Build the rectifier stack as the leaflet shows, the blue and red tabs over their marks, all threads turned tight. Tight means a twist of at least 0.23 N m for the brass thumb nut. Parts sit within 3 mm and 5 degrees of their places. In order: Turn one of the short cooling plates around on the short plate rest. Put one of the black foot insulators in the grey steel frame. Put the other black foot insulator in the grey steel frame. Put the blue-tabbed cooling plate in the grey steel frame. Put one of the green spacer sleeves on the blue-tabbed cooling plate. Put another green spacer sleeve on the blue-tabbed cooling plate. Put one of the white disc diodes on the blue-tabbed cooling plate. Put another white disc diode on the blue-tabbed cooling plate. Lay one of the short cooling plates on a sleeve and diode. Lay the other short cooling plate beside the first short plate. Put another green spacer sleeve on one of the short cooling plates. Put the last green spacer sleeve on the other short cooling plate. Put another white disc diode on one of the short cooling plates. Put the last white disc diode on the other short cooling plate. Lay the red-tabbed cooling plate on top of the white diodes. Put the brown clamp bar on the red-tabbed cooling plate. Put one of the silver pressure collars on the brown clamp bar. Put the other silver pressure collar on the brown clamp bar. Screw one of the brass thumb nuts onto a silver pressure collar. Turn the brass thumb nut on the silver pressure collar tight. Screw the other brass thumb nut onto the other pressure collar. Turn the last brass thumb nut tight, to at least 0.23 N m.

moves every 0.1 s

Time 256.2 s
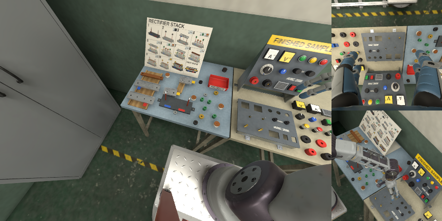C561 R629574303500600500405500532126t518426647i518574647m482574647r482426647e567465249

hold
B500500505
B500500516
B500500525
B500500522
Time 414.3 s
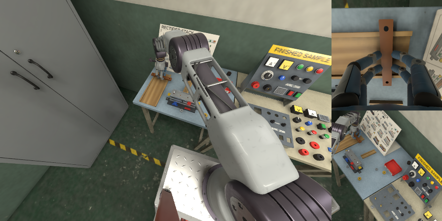C561 R490664416500600500536500593020t518482646i518518646m482518646r482482646e517560336

R504471494m500475489
R509463487
R515462477500501500500
R521467469
R525476462
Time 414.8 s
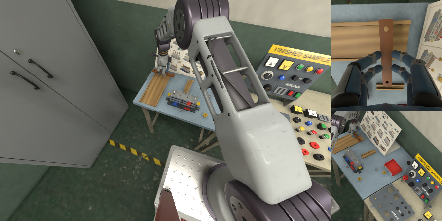C561 R496647408500600501537499593020t518482646i518518646m482518646r482482646e521534331

R527483459
R528487457
R528488457
R528489457
R529490457
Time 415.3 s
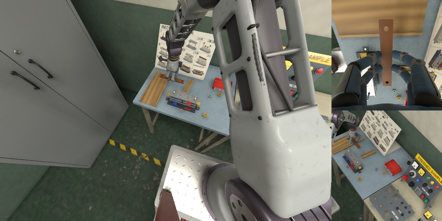C561 R511640385500600501537499593020t518482646i518518646m482518646r482482646e528509321

R529491457
R528491456
R527493459
R524497464
R518502472
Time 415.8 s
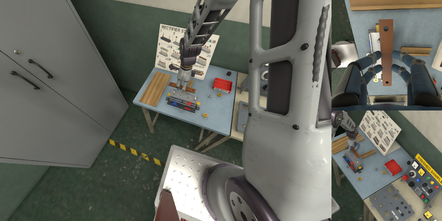C561 R526636364500600501537499593020t518482646i518518646m482518646r482482646e536495311

R512507481
R507508490
R503505496
hold
hold
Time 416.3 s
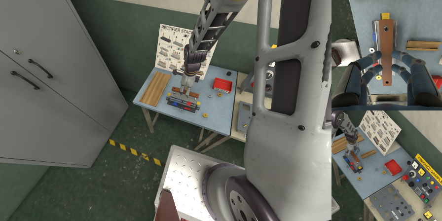C561 R529638358500600500537500593020t518482646i518518646m482518646r482482646e538494310

hold
R500501500
R500503500
R501505500
R501505500
R500505500
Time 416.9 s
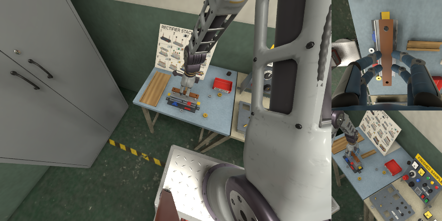C561 R529640358500600500537500593020t518482646i518518646m482518646r482482646e537496311

R499505500
R500505500
R500505500
R500505500
R500506500
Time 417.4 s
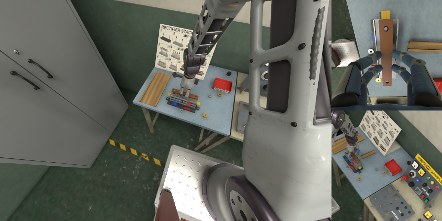C561 R529643358500600500537500593020t518482646i518518646m482518646r482482646e537497313

R500506500
R500505500
R500504500
R500505500
R500506500
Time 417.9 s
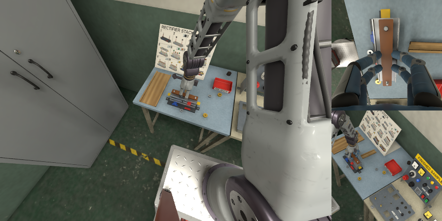C561 R529646358500600500537500593020t518482646i518518646m482518646r482482646e537499315

R500506500
R500504500
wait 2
Rt500511496i500485494m500486495r500514495
Rt500501500i500498500m500498500r500501500
Rt500499500i500501500m500501500r500499500
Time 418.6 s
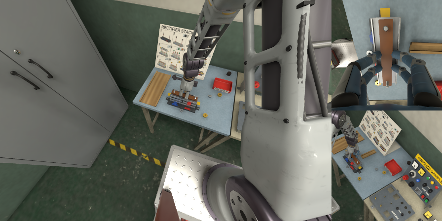C561 R529647358500600500537500593021t518481647i518519647m482519646r482481646e537501316

hold
R500500500500499500500t500499500i500501500m500501500r500499500
Rt500499500i500501500m500501500r500499500
R500498500t500495500i500505500m500505500r500496500
R500496500t500493500i500507500m500507500r500494500
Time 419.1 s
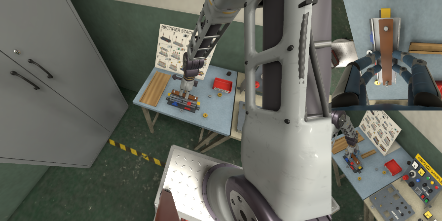C561 R529647358500600500536500593028t518478647i518522647m482522646r482478646e537500315

R500492500t500493500i500507500r500494500
R500489499500501500500t500496500i500503500m500502500r500497500
R500484499t500500499i500499500r500500501
R500483500t500502500i500499500r500501500
R500489501i500499500
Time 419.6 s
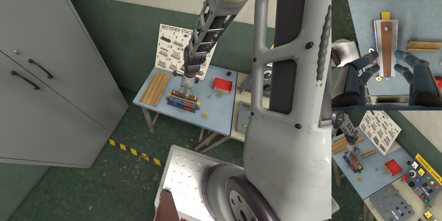C561 R529640358500600501537500593035t518475646i518525647m482525646r482475647e537496312

R500496501
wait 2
Rt500499500
Rt500493502i500507502m500507502r500493502
Rt500480504i500522504m500523504r500477504
Rt500461502i500538502m500539502r500461502
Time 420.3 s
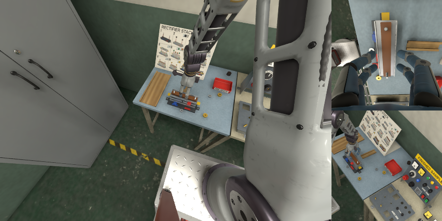C561 R529639358500600500537500593059t518463650i518538650m482538650r482463650e537495311

Rt500461499i500541498m500538499r500461499
Rt500471496i500530496m500529496r500470496
hold
Rt500494498
hold
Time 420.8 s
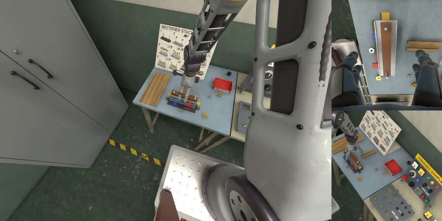C561 R529639358500600500537500593126t518426647i518574647m482573647r482426647e537495311

Rt500499500
R501500500t500506500i500499500m500498500r500502500
R506501501t500511500i500495500m500494500r500505500
R512502503500499500500t500512500i500492500m500491500r500509500
R515503504t500510500i500490500m500490500r500510500
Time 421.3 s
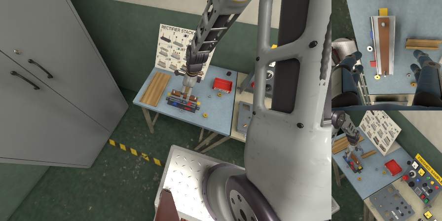C561 R532640359500600500536500593114t518437647i518567647m482566647r482433647e539495312

R515503504500498500500t500507500i500490500m500490500r500511500
R516503504t500505500i500490500m500489500r500511500
R517503504500498500500t500504500i500490500m500489500r500511500
R519503504500498500500t500504500i500490500m500488500r500511500
R520503504500498500500t500505500i500490500m500489499r500511500
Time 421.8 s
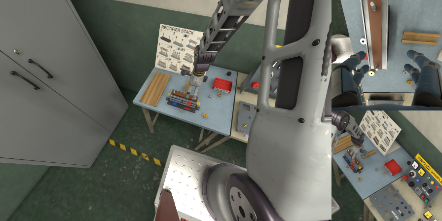C561 R541642361500600500533500594091t518446647i518552647m482550647r482449647e545497313

R520503505500498500500t500507500i500490499m500488495r500511496
R519504505500497499500t500508500i500490495m500488490r500511491
R520504505500497499500t500508499i500489490m500489486r500511487
R520503505500497500500t500508496i500489487m500490488r500511487
R520503505500498500500t500508492i500490488m500490493r500510492
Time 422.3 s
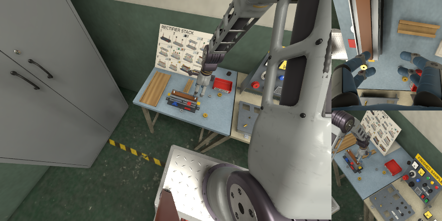C561 R552643364500600500528500596061t518458645i518535636m482531632r482468633e551499316

R519503505500498500500t500509489i500490492m500491497r500510496
R520504505500497500500t500509487i500490496m500497499r500503498
R520504505500497500500t500510491i500497499m500496500r500503499
R520504504500497500500t500509495i500497500r500503500
R520503505500497499500t500507499i500498500
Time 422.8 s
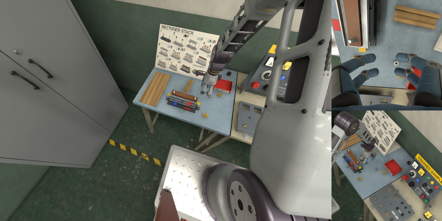C561 R562645366500600500523500597038t518472631i518526631m482524631r482475630e558501317

R520504505500497499500t500502502i500499500m500499500r500501500
R519505505500497500500t500499501i500493498m500494498r500506498
R519506504500497500500t500502500i500499500m500500499r500501500
R519507505m500501500
R519508505500498500500t500503499r500498501
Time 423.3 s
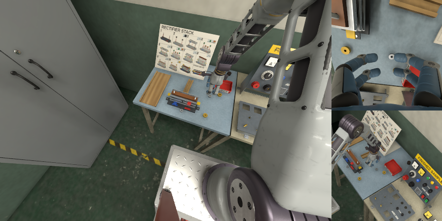C561 R573648369500600500519500598032t518476631i518523630m482523630r482478630e564505319

R518509505500497500500
R516509504
R513511503500498500500
R511512503500498500500
R511512503
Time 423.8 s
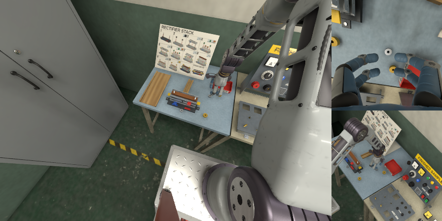C561 R580654371500600500515500599031t518476631i518523631m482524630r482477630e569510322

R510511502500498500500
R508511502
R505510501
R503510500501499499500
R502509501
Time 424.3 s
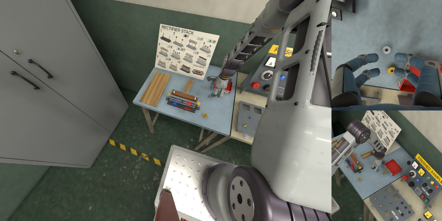C561 R583659372500600500512500599031t518476631i518523631m482524630r482477630e572515324

R501509500500499500500
R501506500
hold
hold
R500513501
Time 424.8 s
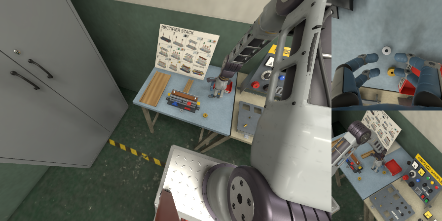C561 R584662372500600500512500599031t518476631i518523631m482524630r482477630e573517325

R500526501
R500528500
R500518499
R500509500
R500504500
